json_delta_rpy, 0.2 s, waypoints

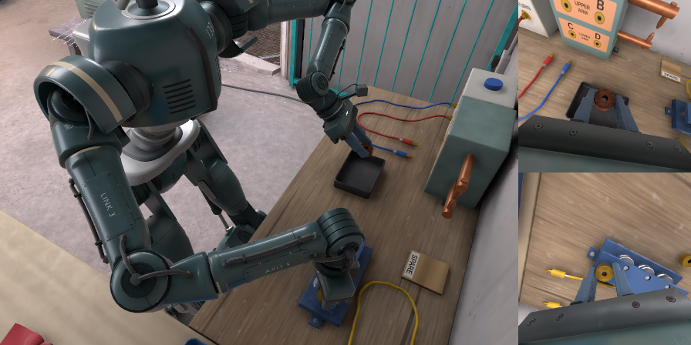R 515 -162 66, 0 0 -100, -64 77 0, 28. L 440 234 110, 69 14 -71, 19 -98 -1, 35. Base. Camera 596 -517 768, -37 59 -72, 86 52 -2

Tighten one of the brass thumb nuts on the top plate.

{"right": {"position": {"x": -1.0, "y": 0.3, "z": 0.1}, "rotation": {"roll": 0.0, "pitch": 0.0, "yaw": -30.5}, "grip": 0.00}, "left": {"position": {"x": -0.3, "y": -0.2, "z": 0.5}, "rotation": {"roll": 0.0, "pitch": -0.1, "yaw": 0.0}, "grip": 0.00}, "base": {"forward": -0.1, "left": 0.0, "turn_left": 0.0}}
